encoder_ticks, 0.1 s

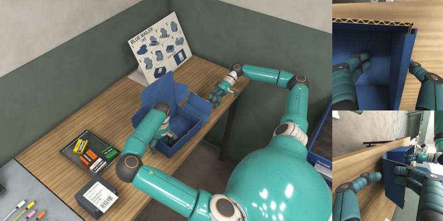R joints 70 95 -40 96 156 -70 -84, 487 -247 65, -3 88 -47, -3 47 88, 25, tips 0 -21 130, 12 20 131, -12 21 131. L joints 129 55 -84 98 104 -88 -17, 511 84 21, 0 3 -100, -4 100 3, 79, tips 0 49 145, 12 -48 147, -12 -47 147. Torso joints 341. Base. Camera -53 616 1053, 49 -49 -72, -71 -70 0
2839,3124,1591,3140,3820,1247,1089,25,0,-21,130,12,20,131,-12,21,131,3511,2672,1093,3168,3228,1043,1858,79,0,49,145,12,-48,147,-12,-47,147,341,0,0,2048

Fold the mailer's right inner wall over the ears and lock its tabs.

2853,3099,1595,3181,3800,1292,1133,24,0,-20,130,12,20,131,-12,21,131,3506,2654,1075,3162,3216,1032,1861,79,0,49,145,12,-40,149,-12,-55,147,341,0,0,2048
